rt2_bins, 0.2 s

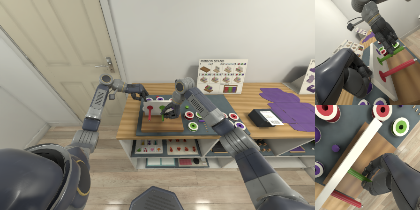R 519 85 132, -18 74 -65, 15 -63 -76, 8, tips 14 36 124, 23 59 126, 6 59 125, -10 43 56, -22 42 51. L 557 215 185, 16 -41 -90, -30 84 -44, 0, tips 21 -44 80, 17 -51 125, 6 -44 74, -10 -40 66, -22 -39 60. Base. Head 14 45. Camera 108 20 628, 68 17 -71, 25 -97 0

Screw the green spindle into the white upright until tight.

0 128 127 127 153 135 129 255 128 128 128 128 128 128 128 128 128 128 128 128 128 128 128 128 128 128 128 128 128 255 128 128 128 128 128 128 128 128 128 128 128 128 128 128 128 128 128 128 128 128
